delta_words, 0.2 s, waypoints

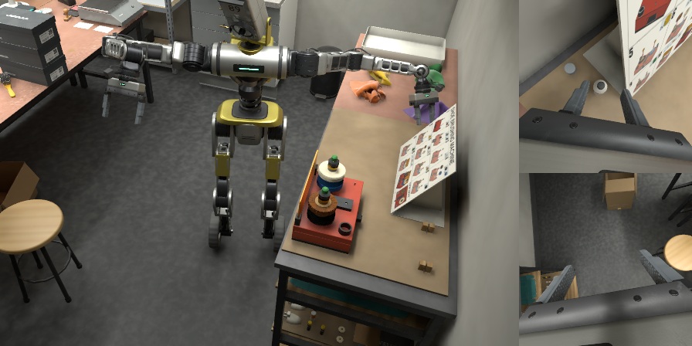R -428 881 1227, -18 82 -54, -95 0 31, 110. L 738 1093 1552, 16 82 -54, -96 0 -29, 54. Base. Camera 1232, 2 67 74, 100 -3 0

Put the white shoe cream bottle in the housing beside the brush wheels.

R right 0 L right 4 down 1 away 2 tipaway 0 B500500500
